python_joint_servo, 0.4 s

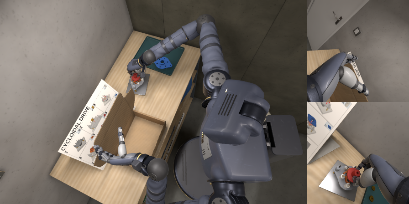R joints 85 90 -107 110 50 -40 53, 482 -469 118, 5 0 -100, 98 -19 5, 8, tips 15 31 124, 15 64 125, 7 45 63, -10 43 56, -22 41 51. L joints 46 11 -35 140 8 -96 132, 491 6 448, 54 -84 -5, -80 -53 27, 96, tips 15 12 123, 21 -106 124, 4 -106 125, -13 -107 122, -28 -104 102. Torso joints 744. Base. Camera 232 179 1198, 11 -39 -91, -99 -3 -11
right.servo_j([1.485, 1.563, -1.859, 1.927, 0.864, -0.690, 0.925])
right.gripper.move(0.008)
right.move_thumb(0.015, 0.031, 0.124)
right.move_index(0.015, 0.064, 0.125)
right.move_middle(0.007, 0.045, 0.063)
right.move_ring(-0.010, 0.043, 0.056)
right.move_little(-0.022, 0.041, 0.051)
left.servo_j([0.806, 0.199, -0.609, 2.438, 0.137, -1.672, 2.310])
left.gripper.move(0.096)
left.move_thumb(0.015, 0.012, 0.123)
left.move_index(0.021, -0.106, 0.124)
left.move_middle(0.004, -0.106, 0.125)
left.move_ring(-0.013, -0.107, 0.122)
left.move_little(-0.028, -0.104, 0.102)
torso.move(0.744)
base.move(0.000, 0.000, 0.000)

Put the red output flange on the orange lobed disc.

right.servo_j([1.479, 1.561, -1.863, 1.925, 0.856, -0.684, 0.934])
right.gripper.move(0.000)
right.move_thumb(0.016, 0.045, 0.120)
right.move_index(0.017, 0.050, 0.120)
right.move_little(-0.021, 0.041, 0.052)
